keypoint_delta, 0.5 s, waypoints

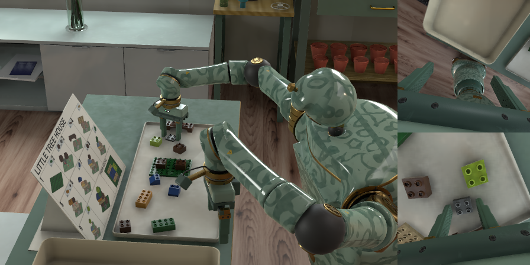R -89 1191 1947, 0 100 -1, -89 0 46, 46. L 48 943 1171, 0 100 0, -18 0 98, 110. Base. Camera 2002, 0 52 86, 100 -1 0

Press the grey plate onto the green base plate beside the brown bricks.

R501487496459501521540500478 L500500500 B500500500
